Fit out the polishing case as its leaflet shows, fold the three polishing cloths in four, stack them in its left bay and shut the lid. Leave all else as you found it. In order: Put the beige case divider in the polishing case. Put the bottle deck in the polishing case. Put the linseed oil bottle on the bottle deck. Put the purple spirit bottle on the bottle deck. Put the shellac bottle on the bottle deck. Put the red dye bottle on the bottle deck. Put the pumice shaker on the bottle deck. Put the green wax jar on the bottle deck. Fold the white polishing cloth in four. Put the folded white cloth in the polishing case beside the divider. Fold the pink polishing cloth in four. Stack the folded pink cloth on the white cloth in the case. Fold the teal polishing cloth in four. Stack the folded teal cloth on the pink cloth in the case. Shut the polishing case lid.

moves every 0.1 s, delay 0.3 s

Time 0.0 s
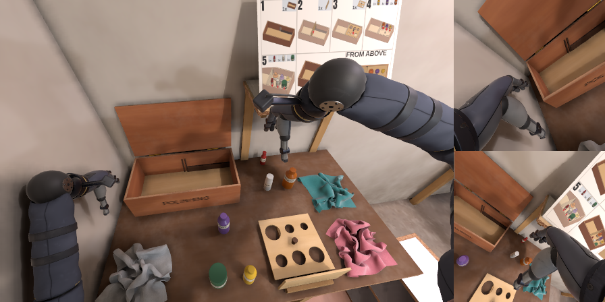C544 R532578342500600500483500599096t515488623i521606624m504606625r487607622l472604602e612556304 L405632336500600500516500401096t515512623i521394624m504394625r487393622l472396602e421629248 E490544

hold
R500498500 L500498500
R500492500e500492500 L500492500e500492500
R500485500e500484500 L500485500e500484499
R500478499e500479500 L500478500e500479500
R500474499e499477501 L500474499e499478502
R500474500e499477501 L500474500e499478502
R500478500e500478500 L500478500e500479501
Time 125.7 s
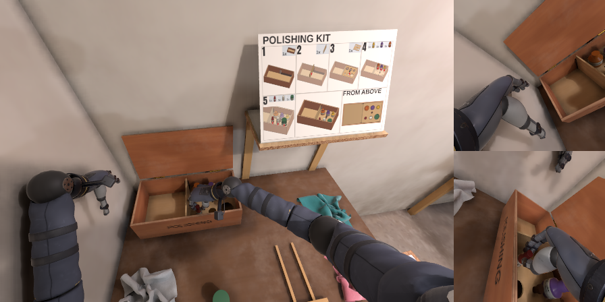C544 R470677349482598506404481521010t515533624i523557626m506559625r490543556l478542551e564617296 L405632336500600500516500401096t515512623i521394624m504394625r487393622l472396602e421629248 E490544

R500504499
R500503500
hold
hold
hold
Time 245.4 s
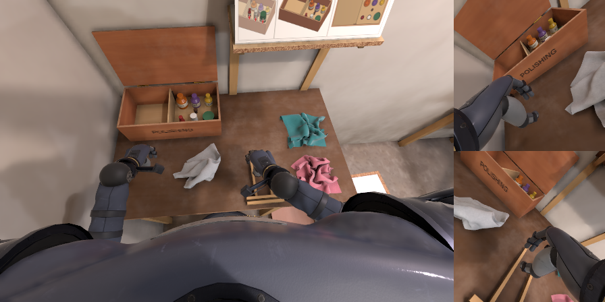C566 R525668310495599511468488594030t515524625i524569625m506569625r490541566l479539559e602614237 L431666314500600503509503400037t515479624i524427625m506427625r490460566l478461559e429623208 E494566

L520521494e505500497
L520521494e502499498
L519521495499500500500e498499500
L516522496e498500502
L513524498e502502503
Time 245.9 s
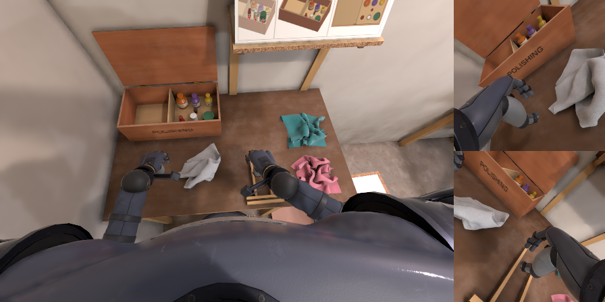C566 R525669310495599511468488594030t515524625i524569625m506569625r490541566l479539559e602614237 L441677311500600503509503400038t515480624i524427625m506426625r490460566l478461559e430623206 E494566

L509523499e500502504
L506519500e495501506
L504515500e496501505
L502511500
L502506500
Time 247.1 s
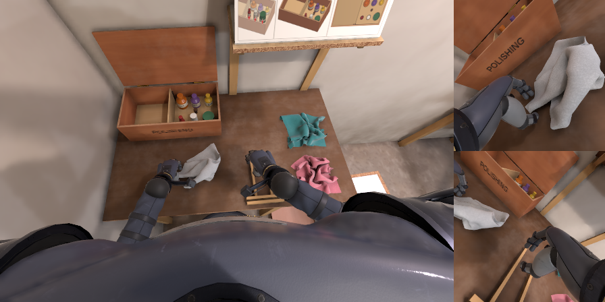C566 R525669310495599511468488594030t515524625i524569625m506569625r490541566l479539559e602614237 L448691310500600502509502400038t514480624i524427625m506427625r490460566l478461559e429624210 E494566

Lt501495500i500505500m500505500
Lt501499500i500505500m500505500
Li500506500m500505500
Li500506500m500505500
Li500506500m500506500
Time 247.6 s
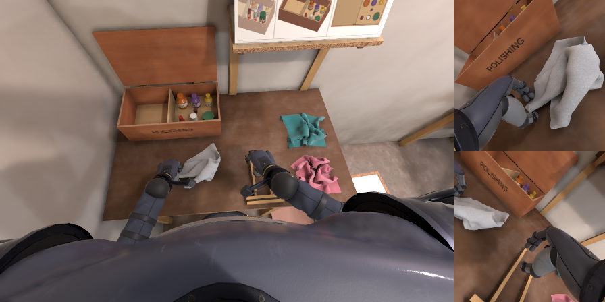C566 R525669310495599512468487594030t515524625i524569625m506569625r490541566l479539559e602614237 L448691310500600502509502400028t514479625i524435626m506435626r490460566l478461559e429624210 E494566

Li500506500m500506500
Li500506500m500506500
Li500506500m500506500
Li500507499m500506500
Li500507498m500506499
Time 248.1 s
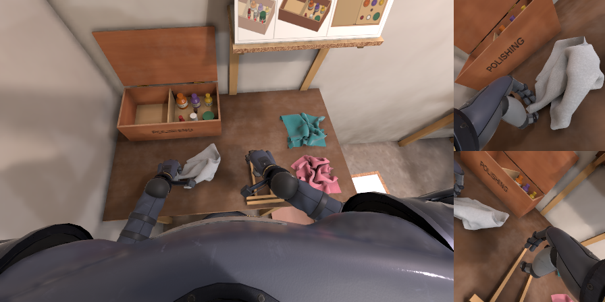C566 R525669310495599512468487594030t515524625i524569625m506569625r490541566l479539559e602614237 L448691310500600502509502400020t514479624i524444626m506444626r490460566l478461559e429624210 E494566

Lt502488499i498506498m500504498l501500500
Lt504470492i496511495m499511493r500499498l501500498
Lt506454481i493517491m498517488r500500497
Lt506458478i493519489m498519488l501500497
Li492519489m499516490r500500497
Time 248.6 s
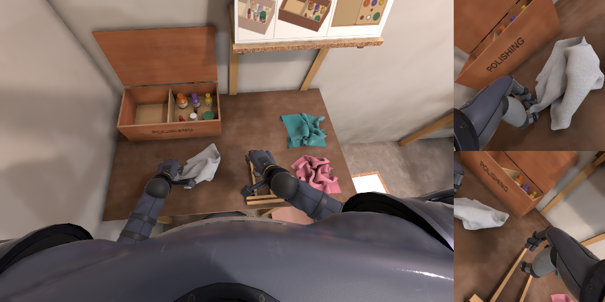C566 R525669310495599512468487594030t515524625i524569625m506569625r490541566l479539559e602615237 L448691310500600502509502400007t514476624i523454624m506453624r490460566l479461559e429624210 E494566

Lt507462479m498517489r500500497l500500498
Lt507461479l500500498
Lt507460478r500500497l500500498
Ll500499498
Lr499499497l500499498
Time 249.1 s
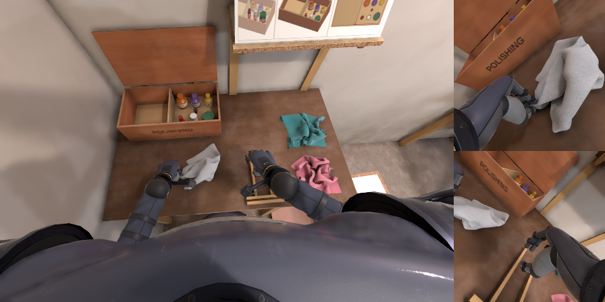C566 R525669310495599511468488594030t515524625i524569625m506569625r490541566l479539559e602614237 L448692310500600502509503400000t514465622i523455624m506458622r491460561l479461555e430624209 E494566

L500496500l500499498
L499489501
L499479503r500499499l500499499
L500470505501500500500
L501464507502500500500r500498499
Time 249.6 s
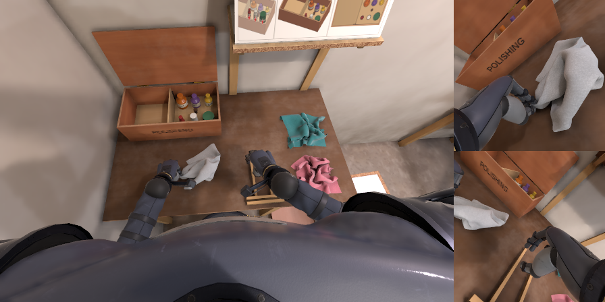C566 R525669310495599511468488594030t515524625i524569625m506569625r490541566l479539559e602614237 L448689310500600503509503400000t514464622i523455624m506457623r490459557l479459552e429624209 E494566

L502463508502500500500
L502464510503500501500
L502465512503500501500
L503465513503500500500
L503465513504500500500
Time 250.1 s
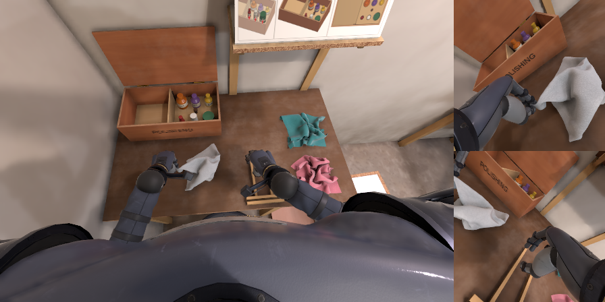C566 R525669310495599511468488594030t515524625i524569625m506569625r490541566l479539559e602614237 L448671314499600506509506401000t514464622i523455624m506457623r490457556l478458551e428624210 E494566

L503465513504500500500
L503465512504500500500
L503464512504500500500e498504517
L503465513504500501500
L503465513504500501500
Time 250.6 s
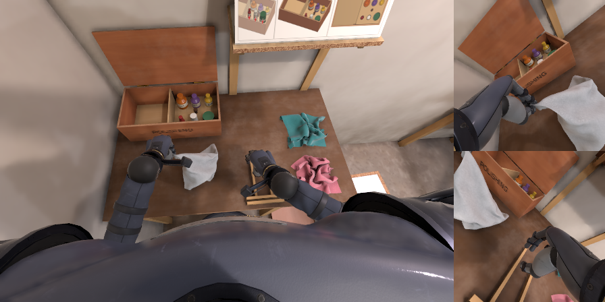C566 R525669310495599511468488594030t515524625i524569625m506569625r490541566l479539559e602614237 L450652321499599513509513401000t514464622i523455624m506457623r490457556l478458551e429626216 E494566

L503465513504500500500e500503523
L504465513505500500500e494502525
L504465513505500501500e489501528
L504465512506500501500e494501527
L504465513507501500500t507460477
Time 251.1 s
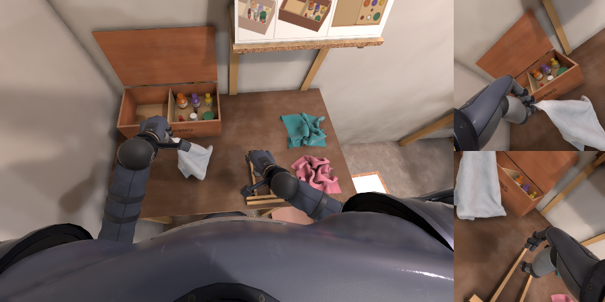C566 R525669310495599511468488594030t515524625i524569625m506569625r490541566l479539559e602614237 L452633328498598521509521403000t514464622i523455624m506457623r490457556l478458551e428627227 E494566

L505466513507501500500
L505466512507500501500e503499526
L505465512507500501500e493495530
L505465513507500501500e492494532
L504468512507500500500e499495529
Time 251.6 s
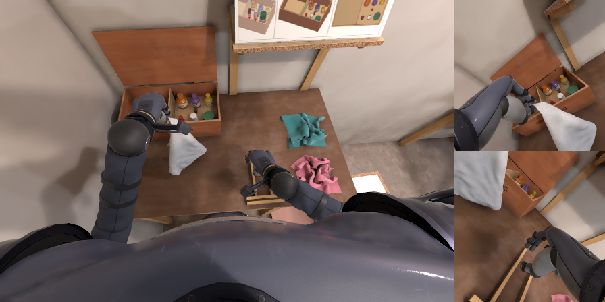C566 R525669310495599511468488594030t515524625i524569625m506569625r490541566l479539559e602614237 L454614335497594533508533406000t514464622i523455624m506458623r490457556l478458551e427627242 E494566

L504472510506500500500
L503477508505500500500
L503483506504500500500e497495515
L501490504e493495511
Le496497505
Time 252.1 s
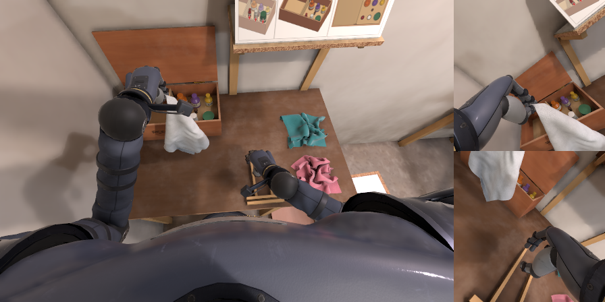C566 R525669310495599511468488594030t515524625i524569625m506569625r490541566l479539559e602614237 L456598341496590543508544410000t514464622i523455624m506457623r490457556l478458551e427625256 E494566

hold
hold
hold
hold
hold
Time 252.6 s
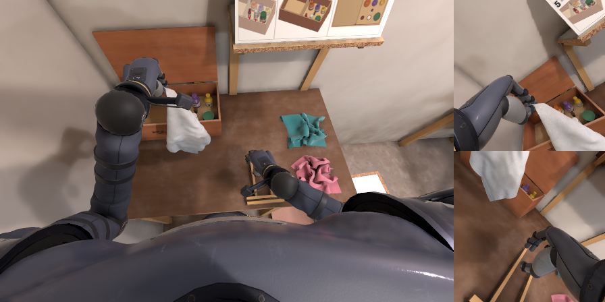C566 R525669310495599511468488594030t515524625i524569625m506569625r490541566l479539559e602614237 L457596343496589545508545411000t514464622i523455624m506457623r490457556l478458551e425624259 E494566

hold
hold
hold
hold
hold
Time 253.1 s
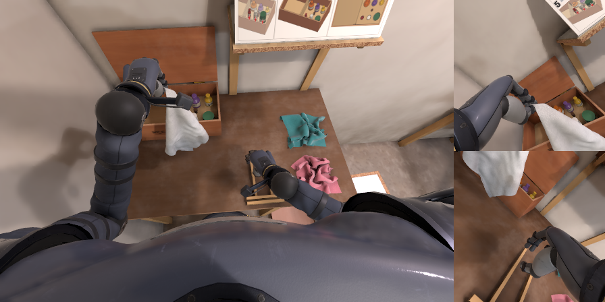C566 R525669310495599511468488594030t515524625i524569625m506569625r490541566l479539559e602614237 L457596343496589545508545411000t514464622i523455624m506457623r490457556l478458551e425624259 E494566

L500499500
hold
hold
hold
hold
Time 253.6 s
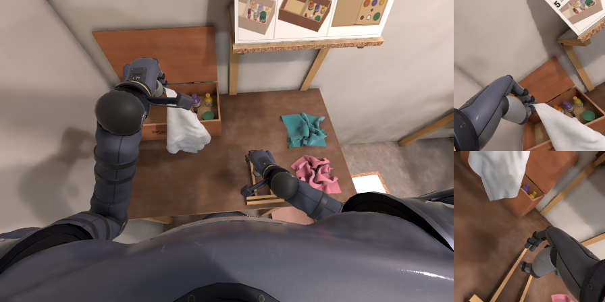C566 R525669310495599511468488594030t515524625i524569625m506569625r490541566l479539559e602614237 L457596343496589545508545411000t514464622i523455624m506457623r490457556l478458551e425624259 E494566

hold
hold
hold
hold
hold
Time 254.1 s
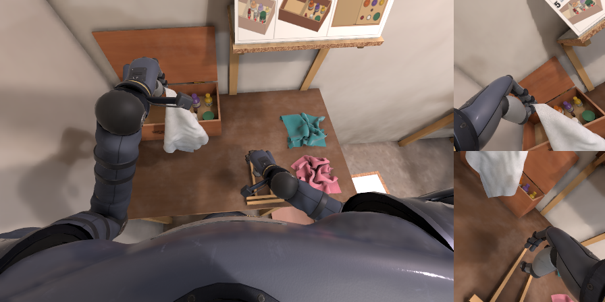C566 R525669310495599511468488594030t515524625i524569625m506569625r490541566l479539559e602614237 L457596343496589545508545411000t514464622i523455624m506457623r490457556l478458551e425624259 E494566

hold
hold
hold
hold
hold
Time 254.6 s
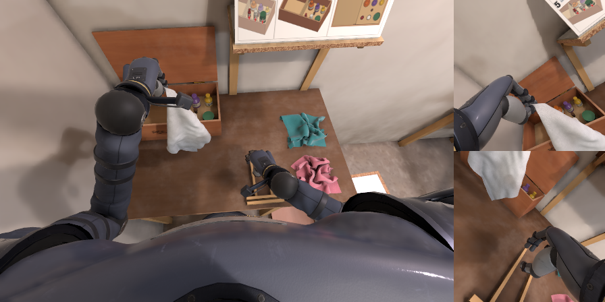C566 R525669310495599511468488594030t515524625i524569625m506569625r490541566l479539559e602614237 L457596343496589545508545411000t514464622i523455624m506457623r490457556l478458551e425624259 E494566

hold
hold
hold
hold
hold
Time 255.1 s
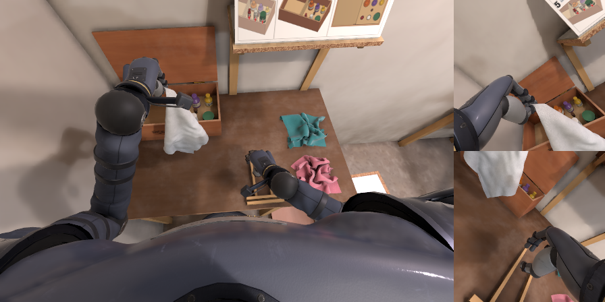C566 R525669310495599511468488594030t515524625i524569625m506569625r490541566l479539559e602614237 L457596343496589545508545411000t514464622i523455624m506457623r490457556l478458551e425624259 E494566

hold
hold
hold
hold
hold
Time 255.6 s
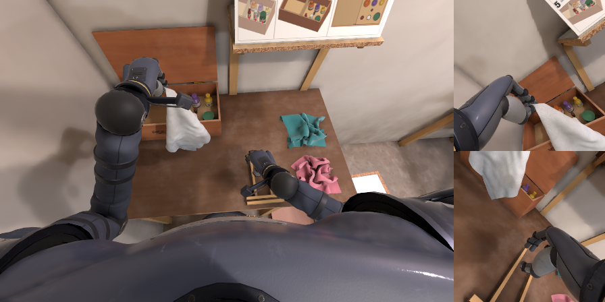C566 R525669310495599511468488594030t515524625i524569625m506569625r490541566l479539559e602614237 L457596343496589545508545411000t514464622i523455624m506457623r490457556l478458551e425624259 E494566

hold
hold
hold
hold
hold
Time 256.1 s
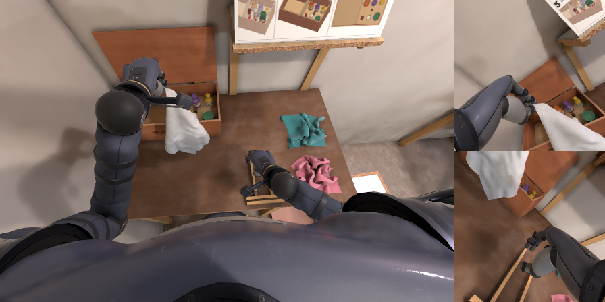C566 R525669310495599511468488594030t515524625i524569625m506569625r490541566l479539559e602614237 L457596343496589545508545411000t514464622i523455624m506457623r490457556l478458551e425624259 E494566

hold
hold
hold
hold
hold
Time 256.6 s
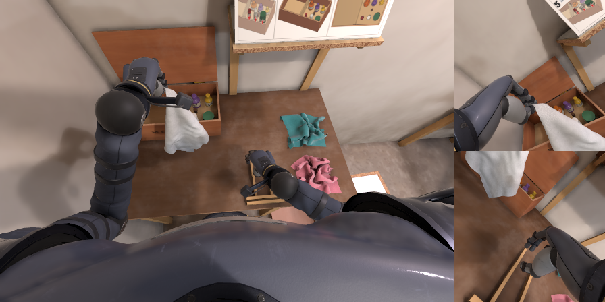C566 R525669310495599511468488594030t515524625i524569625m506569625r490541566l479539559e602614237 L457596343496589545508545411000t514464622i523455624m506457623r490457556l478458551e425624259 E494566

hold
hold
hold
hold
hold
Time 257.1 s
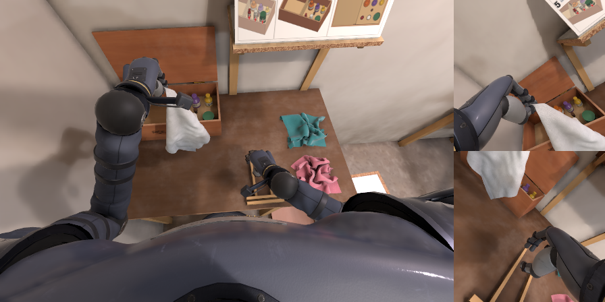C566 R525669310495599511468488594030t515524625i524569625m506569625r490541566l479539559e602614237 L457596343496589545508545411000t514464622i523455624m506457623r490457556l478458551e425624259 E494566

hold
hold
hold
hold
hold
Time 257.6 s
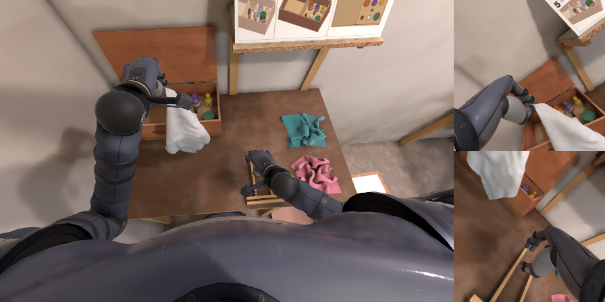C566 R525669310495599511468488594030t515524625i524569625m506569625r490541566l479539559e602614237 L457596343496589545508545411000t514464622i523455624m506457623r490457556l478458551e425624259 E494566

hold
hold
hold
hold
R503500500 L505500500500503501500
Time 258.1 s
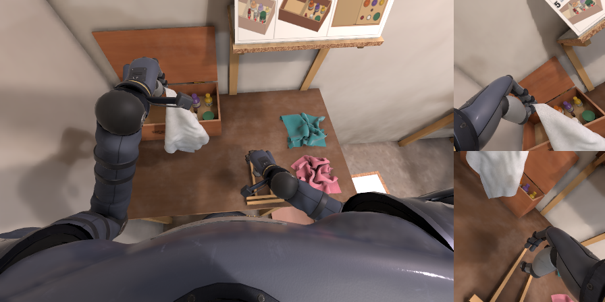C566 R525669310495599511468488594030t515524625i524569625m506569625r490541566l479539559e602614237 L457596343496589545508545411000t514464622i523455624m506457623r490457556l478458551e425624259 E494566

R508499501500501500500 L510500500500507501500
R513498501500502500500 L516500500500511500500
R515498502499503500500 L520500500499515500500
R516498502499503500500 L521501500499517501500
R517498502500504499500 L521501501499517500500
R517498502500504499500 L522500501499517500500
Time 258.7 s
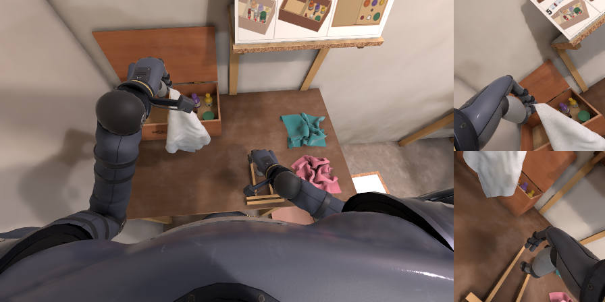C566 R529668311495599511470488595030t515524625i524569625m506569625r490541566l479539559e605612236 L462596343501589545497545411000t514464622i523455624m506457623r490457556l478458551e424623260 E494566

R517498502500503500500 L522500500499517500500
R517498502499503500500 L522500500499517500500
R518498502499503499500e512490502 L522501501499517500500
R517498502500503499500 L522500501499517501500
R517498502500504500500 L522500501498516501500
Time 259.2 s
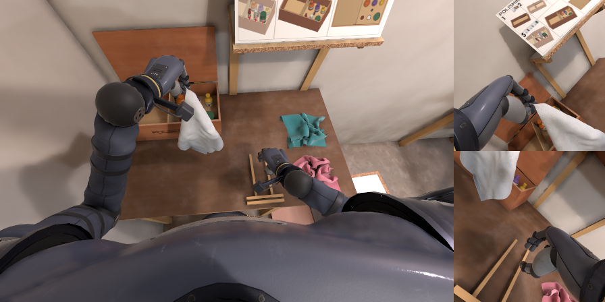C566 R538667312496599511476489596030t515524625i524569625m506569625r490541566l479539559e610608235 L474596343514590541468543415000t514464622i523455624m506457623r490457556l478458551e420621264 E494566

R517498502499504500500 L522500501499516500500
R517498502499503500500 L522500501499517500500
R517498502500503499500 L522500501499517500500
R517497502500503499500 L522500501499517500500
R517497502499503500500 L522501501499517500500
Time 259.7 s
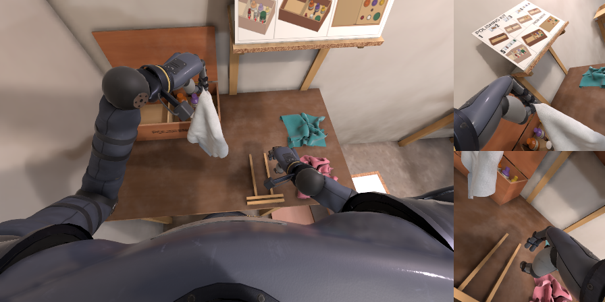C566 R547666313498599510482490598030t515524625i524569625m506569625r490541566l479539559e615603235 L487597343524591533444540428000t514463622i523455624m506457624r490457556l478458551e419617272 E494566

R517498502499503500500 L522500501499516500500
R515498502500503500500 L520500501499514501500
R513498502500503499500 L517500501499512501500
R509499501 L513500500499510500500
R506499501500502500500 L508500500499507500500
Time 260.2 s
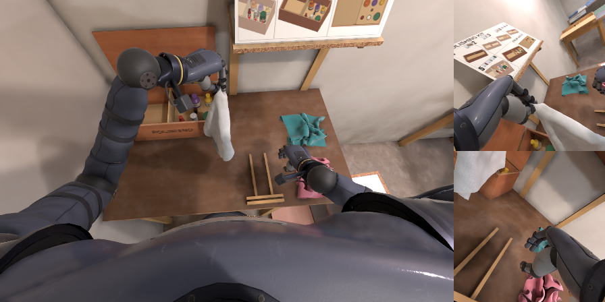C566 R557665314499600509488491599030t515524625i524569625m506569625r490541566l479539559e620597234 L499597343531592523424539448000t514463622i523455624m506456624r490457556l478458551e421612280 E494566

R503500500 L503500500500504500500
L501500500
hold
hold
hold
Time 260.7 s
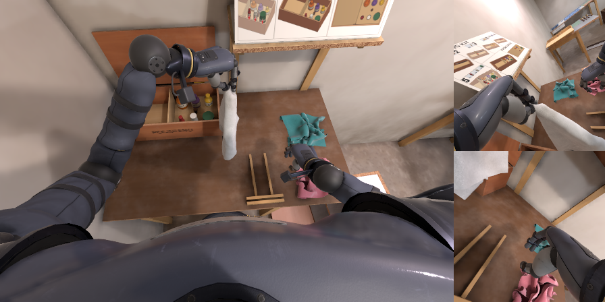C566 R560664315499600509491491599030t515524625i524569625m506569625r490541566l479539559e621596233 L504597343533593517417537458000t514463622i523455624m506456624r490457556l478458551e423610284 E494566

hold
hold
hold
hold
hold
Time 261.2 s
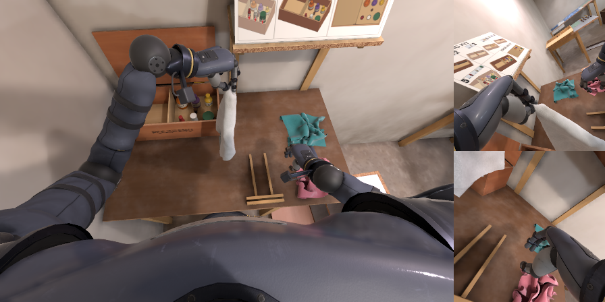C566 R560664315499600509491491599030t515524625i524569625m506569625r490541566l479539559e621596233 L504597343533593517417537458000t514463622i523455624m506456624r490457556l478458551e423610284 E494566

hold
hold
hold
hold
hold
